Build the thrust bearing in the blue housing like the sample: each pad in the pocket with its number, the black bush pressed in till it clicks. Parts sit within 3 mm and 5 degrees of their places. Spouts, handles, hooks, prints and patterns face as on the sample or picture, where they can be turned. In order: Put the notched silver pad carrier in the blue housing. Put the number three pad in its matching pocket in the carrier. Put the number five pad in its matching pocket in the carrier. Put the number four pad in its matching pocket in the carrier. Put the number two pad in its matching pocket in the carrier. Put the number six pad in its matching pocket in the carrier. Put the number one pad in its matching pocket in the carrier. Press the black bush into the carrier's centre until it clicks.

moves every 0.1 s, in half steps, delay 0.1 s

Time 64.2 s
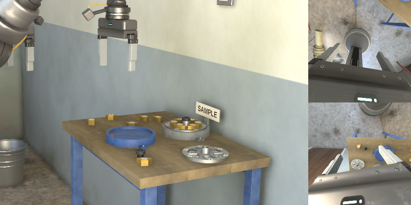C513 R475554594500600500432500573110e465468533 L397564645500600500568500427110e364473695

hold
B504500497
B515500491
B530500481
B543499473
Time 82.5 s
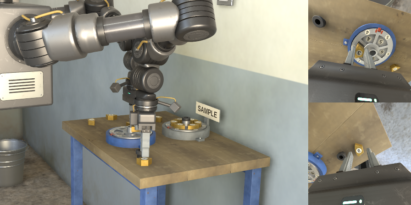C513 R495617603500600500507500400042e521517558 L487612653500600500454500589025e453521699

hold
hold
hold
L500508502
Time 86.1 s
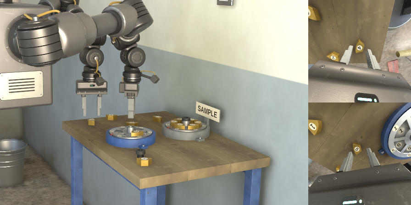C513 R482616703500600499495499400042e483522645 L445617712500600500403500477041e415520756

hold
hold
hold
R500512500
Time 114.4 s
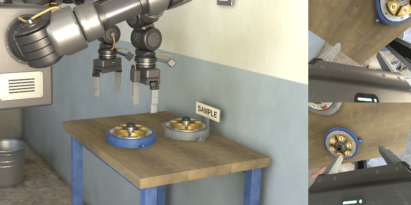C513 R494592641499600501546501411110e514498589 L460596707500600500446500416110e420502746

R507496487
hold
hold
hold
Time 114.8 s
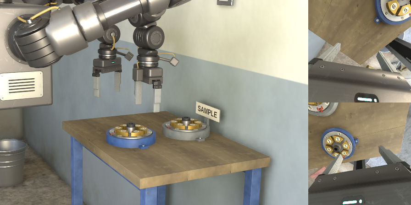C513 R496592638500600500546500411110e514497585 L460596707500600500446500416110e420502746

hold
hold
hold
hold
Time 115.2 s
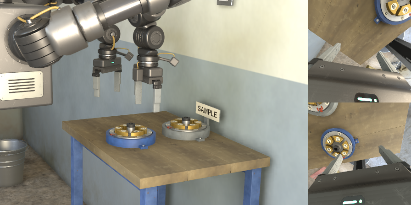C513 R496592638500600500546500411110e514497585 L460596707500600500446500416110e420502746

hold
hold
hold
hold
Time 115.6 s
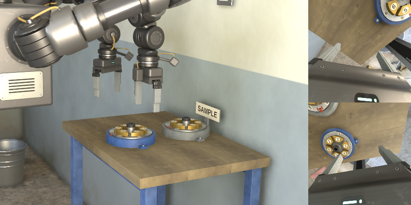C513 R496592638500600500546500411110e514497585 L460596707500600500446500416110e420502746

done
